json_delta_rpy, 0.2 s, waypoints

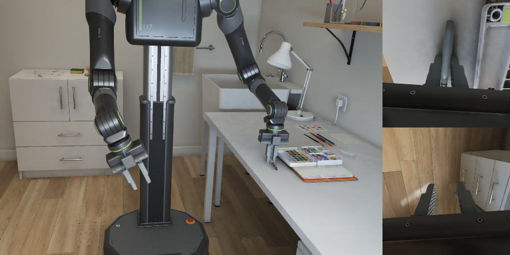R 538 -109 73, -4 42 -91, -8 90 42, 34. L 264 431 14, 0 0 -100, 12 99 0, 13. Camera 1510 -163 562, -93 19 -31, 19 98 5

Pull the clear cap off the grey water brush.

{"right": {"position": {"x": 1.1, "y": 15.7, "z": 11.9}, "rotation": {"roll": 3.1, "pitch": 0.2, "yaw": 1.0}}, "left": {"position": {"x": 0.4, "y": -1.2, "z": 18.1}, "rotation": {"roll": 0.1, "pitch": 0.0, "yaw": 0.0}, "grip": 0.03}}
